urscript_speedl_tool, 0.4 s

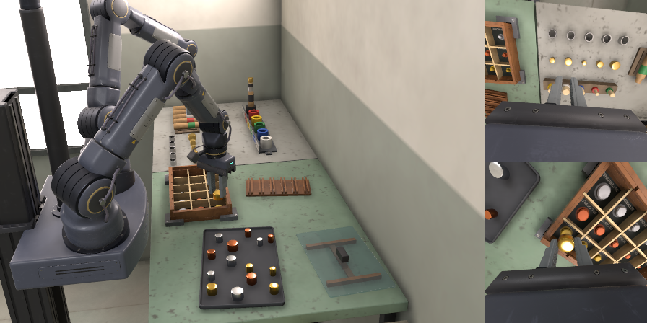R -97 765 1413, 0 100 0, -80 0 60, 29. L -210 655 1820, 0 100 0, -13 0 99, 14. Base. Camera 840, -1 43 90, 100 3 0

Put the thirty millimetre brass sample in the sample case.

speedl(in_tool([0.000, 0.002, 0.010, 0.00, 0.00, 0.00]), a=5) # right
rq_move(255) # right
speedl(in_tool([0.000, 0.000, 0.000, 0.00, 0.00, 0.00]), a=5) # left
rq_move(222) # left
set_base([0.000, 0.000, 0.000])
